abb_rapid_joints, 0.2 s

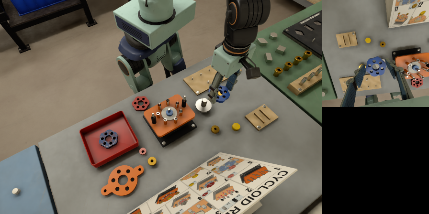R joints -15 24 -36 121 22 40 -27, 422 -106 141, 2 1 -100, -15 -99 -1, 69. Torso joints 422. Base. Camera 566 -515 682, -39 36 -85, 73 69 -4
MoveAbsJ [-15.1,23.9,-35.6,121.2,22.4,40.3,-26.7], vmax, fine, tool0;
g_MoveTo 69.1;
Set_torso [421.5];
Set_base [0.0,0.0,0.0];

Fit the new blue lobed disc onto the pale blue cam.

MoveAbsJ [-10.6,21.7,-37.9,122.5,20.2,41.5,-30.0], vmax, fine, tool0;
g_MoveTo 59.4;
